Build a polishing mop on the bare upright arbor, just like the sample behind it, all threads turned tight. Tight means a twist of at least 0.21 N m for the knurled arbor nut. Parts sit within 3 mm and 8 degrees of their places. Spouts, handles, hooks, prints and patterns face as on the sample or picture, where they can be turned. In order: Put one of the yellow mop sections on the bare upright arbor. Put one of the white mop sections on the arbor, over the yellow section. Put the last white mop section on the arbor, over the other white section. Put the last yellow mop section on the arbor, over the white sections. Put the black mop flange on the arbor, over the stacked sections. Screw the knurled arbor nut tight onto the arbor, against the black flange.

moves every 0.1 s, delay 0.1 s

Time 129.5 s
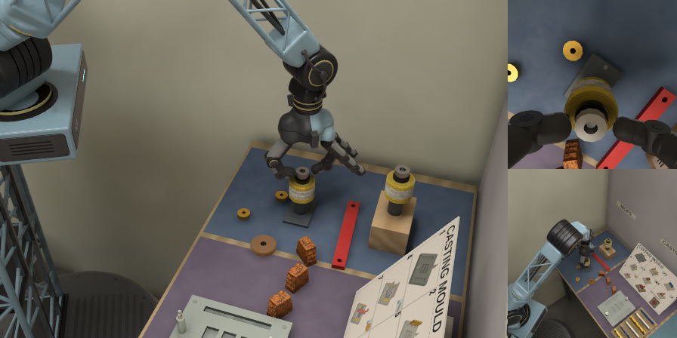C540 R527716508500600500595500531036t500469658i530625657m500529660r470622659e457560480

R499500500500447500500
R499500500500449500500e498514471
R500500501501449500500
R500501500501449500500
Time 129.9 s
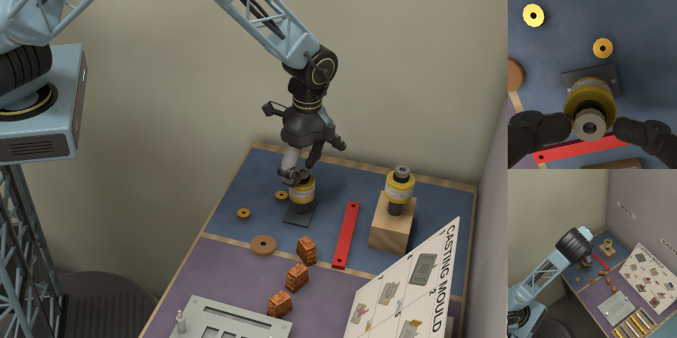C540 R527716508500600499550501587036t500469658i530625657m500529660r470622659e457565469

R500501499501449500500
R499500500500450499500e497516476
R499500500500451499500
R499500500501452500500
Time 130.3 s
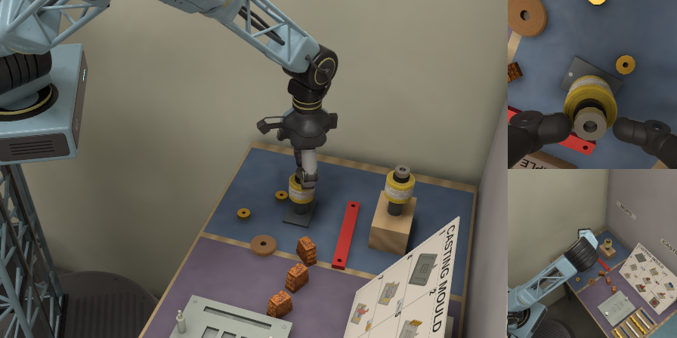C540 R527716508500600500480500598036t500469658i530625657m500529660r470622659e456572458

R499500500500452500500
R500500500500458500500e499517481
R500500500500466500500
R500500500500479500500
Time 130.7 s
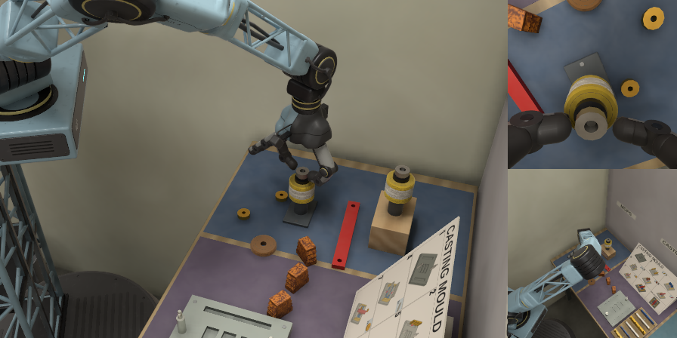C540 R527716508500600500427500568036t500469658i530625657m500529660r470622659e455578450

hold
R499500501500499500500
hold
hold
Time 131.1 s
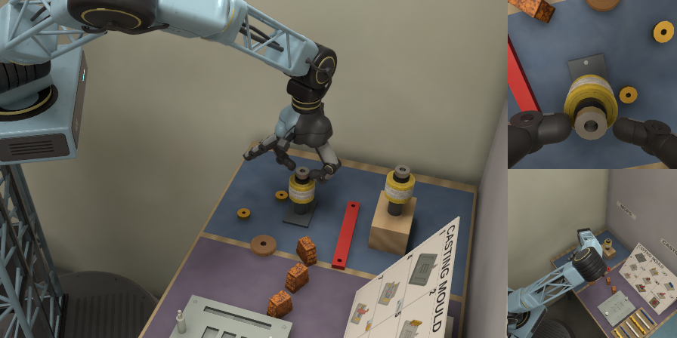C540 R527717508500600500419500558036t500469658i530625657m500529660r470622659e455581448

Rt500503500m500498500r500502498
R500500499t500505500m500495500
hold
Rt500504500m500496500r500503497
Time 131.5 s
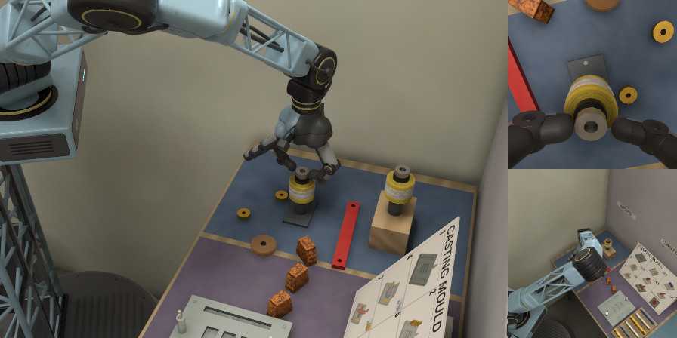C540 R527717507500600500419500558031t500472658i530625657m500526660r470621660e455581448

Rt500503500m500495500
Rt500499499m500498499
Rt500502498i500497502m500493497r500501499
Rt500506496i500493506m500489494r500497502
R500500500500504500500t500508496i500492507m500487494r500493505
